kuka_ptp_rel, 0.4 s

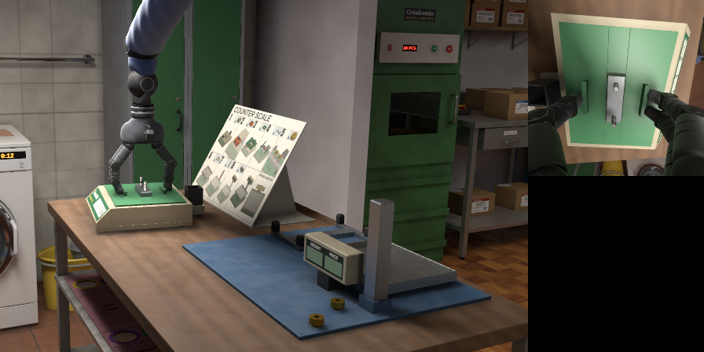R joints 89 3 -114 88 -66 0 8, 702 159 88, -1 0 -100, -98 21 1, 105, tips 0 -66 177, 15 61 178, -15 61 178. Torso joints 899. Base. Camera 44 -1461 493, 53 82 -21, 85 -53 3

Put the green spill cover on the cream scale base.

PTP_REL {A1 0.06, A2 0.05, A3 0.11, A4 0.08, A5 -0.11, A6 0.00, A7 0.02}
GRIP(112.2)
SET_thumb({thumb_x 0.0, thumb_y -21.4, thumb_z -0.5})
SET_index({index_x 0.0, index_y 17.2, index_z 0.2})
SET_middle({middle_x 0.0, middle_y 18.3, middle_z 0.3})
